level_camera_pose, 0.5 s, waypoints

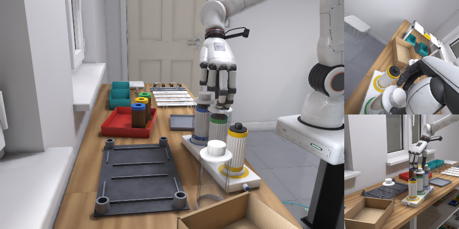R 165 255 880, -1 100 0, 4 1 -100, 57, tips 21 28 177, 34 105 178, 9 105 178, -14 57 94, -30 56 85. Base. Camera 484, 1 33 94, 100 -3 0
R541564470499600500504501400057t500500500i500500500m500500500r500500500l500500500 B500500500

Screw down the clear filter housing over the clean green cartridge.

R541564470500600500568500427056t500499500m500501500r500500499
